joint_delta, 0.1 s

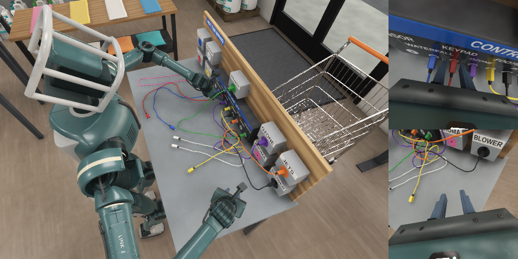R joints 111 93 -122 120 -85 42 -19, 428 -335 999, 50 41 -76, 64 -77 0, 32. L joints 78 42 -99 85 -135 48 65, 634 236 910, 64 0 -77, 0 -100 0, 30. Torso joints 442. Base. Camera 188 -543 1824, 20 54 -82, 94 -34 1

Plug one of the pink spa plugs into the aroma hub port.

R500501500501499500500500 L507518503533498515506502 B500500500
